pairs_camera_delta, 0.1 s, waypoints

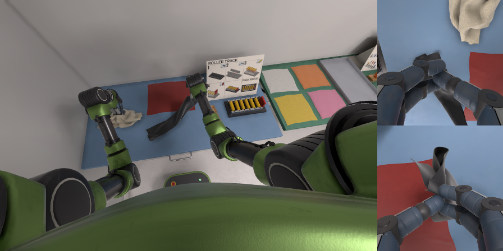R 29 -194 942, 0 41 91, 3 91 -41, 0, tips 0 -4 141, 12 7 144, -12 5 144. L -374 -82 787, 0 41 91, -2 -91 41, 0, tips 0 0 141, 12 -2 144, -12 -3 144. Base. Head -9 66. Camera 1764, 0 -41 -91

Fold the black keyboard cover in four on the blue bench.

R: position x=+1 y=+5 z=+4 rotation rx=+0.1 ry=+0.0 rz=+1.0 thumb thumb_x=+0 thumb_y=+19 thumb_z=-12 index index_x=+0 index_y=-17 index_z=-8 middle middle_x=+0 middle_y=-16 middle_z=-8 | L: position x=+2 y=+6 z=+5 rotation rx=+0.1 ry=-0.1 rz=+0.0 thumb thumb_x=+0 thumb_y=+7 thumb_z=+3 index index_x=+0 index_y=-5 index_z=+2 middle middle_x=+0 middle_y=-5 middle_z=+2 | base forward=+0 left=+0 turn_left=+0.0 | head pan=+0.5 tilt=-0.1
